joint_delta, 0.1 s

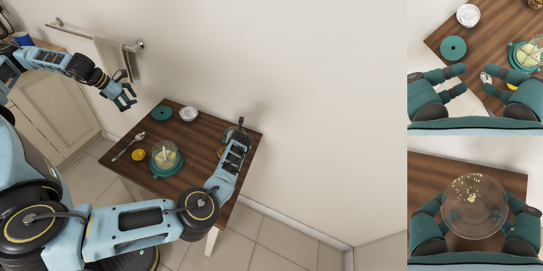R joints 72 38 -82 58 94 -37 71, 716 -233 32, 60 36 -72, 50 -86 -1, 94, tips 19 -56 131, 19 54 131, -19 39 131, -19 -41 131. L joints 93 63 -87 132 -109 66 -46, 467 129 171, 51 -29 -81, -50 -87 0, 24, tips 19 20 109, 19 -20 109, -19 -20 109, -19 20 109. Torso joints 632. Base. Camera 190 -484 679, 51 42 -75, 67 -74 3

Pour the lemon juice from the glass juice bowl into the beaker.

R499499500499501499499509t500492500i500508500m500516499r500484499 L500500500500500500500501t500500499i500499500m500500500r500500500 B500500500
